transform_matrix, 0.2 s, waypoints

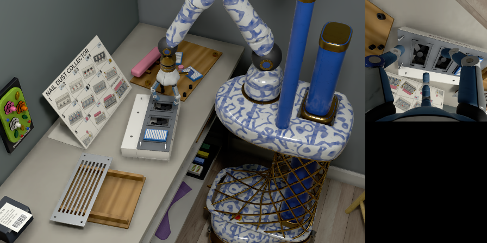R 415 107 132, 2 1 -100, 1 100 1, 80, tips 0 -57 147, 37 22 147, -38 22 147. Base. Camera -214 1438 1462, 28 -65 -71, -92 -38 -1
matrix: -1.000 0.011 0.020 0.415 0.011 1.000 0.007 0.107 -0.020 0.007 -1.000 0.132; gripper: 0.080; thumb: 0.000 -0.057 0.147; index: 0.037 0.022 0.147; middle: -0.038 0.022 0.147
base: 0.000 0.000 0.000

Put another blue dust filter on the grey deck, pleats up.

matrix: -0.979 0.204 0.014 0.429 0.204 0.979 0.000 -0.006 -0.014 0.003 -1.000 0.122; index: 0.039 0.023 0.147
